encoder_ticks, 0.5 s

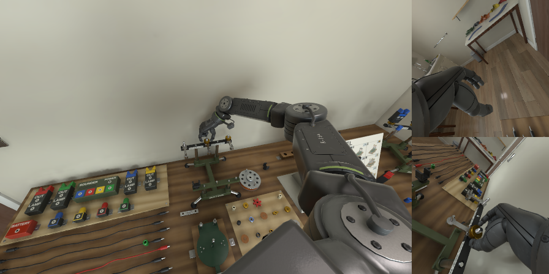R joints 79 53 -97 65 127 -55 -70, 583 -313 1023, 0 0 -100, 41 91 0, 21, tips 13 16 104, 13 62 105, 5 36 62, -9 34 55, -18 32 49. L joints 109 71 -127 61 67 -74 91, 470 685 1109, -1 0 -100, 8 -100 0, 44, tips 12 -11 105, 20 -67 105, 6 -68 105, -8 -34 55, -18 -33 50. Torso joints 866. Base. Head -30 43. Camera 127 -41 1541, 63 -37 -68, -51 -86 0
2951,2655,945,2791,3494,1419,1249,21,13,16,104,13,62,105,5,36,62,-9,34,55,-18,32,49,3287,2852,599,2741,2808,1206,3084,44,12,-11,105,20,-67,105,6,-68,105,-8,-34,55,-18,-33,50,866,0,0,2048,1702,2538

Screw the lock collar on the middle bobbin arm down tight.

2953,2657,941,2797,3488,1423,1256,13,13,21,104,13,57,105,5,36,63,-9,34,55,-18,32,50,3287,2852,599,2741,2808,1206,3084,44,12,-11,105,20,-67,105,6,-68,105,-8,-34,55,-18,-33,50,866,0,0,2048,1703,2538
